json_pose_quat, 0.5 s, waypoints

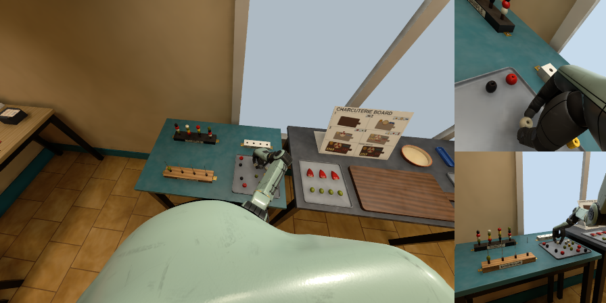R 518 -368 33, 0 14 -99, 100 -2 0, 8, tips 19 35 148, 21 72 150, 8 53 88, -13 48 78. Base. Camera 97 -25 927, 53 -19 -83, -34 -94 0
{"arm": {"position": [0.518, -0.368, 0.033], "rotation": [0.049, -0.714, -0.697, -0.050], "gripper": 0.008, "thumb": [0.019, 0.035, 0.148], "index": [0.021, 0.072, 0.150], "middle": [0.008, 0.053, 0.088], "ring": [-0.013, 0.048, 0.078]}, "base": [0.000, 0.000, 0.000]}

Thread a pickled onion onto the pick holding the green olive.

{"arm": {"position": [0.536, -0.299, 0.097], "rotation": [0.050, -0.714, -0.697, -0.050], "gripper": 0.000, "thumb": [0.021, 0.048, 0.145], "index": [0.023, 0.060, 0.147], "middle": [0.008, 0.053, 0.080], "ring": [-0.013, 0.049, 0.072]}}
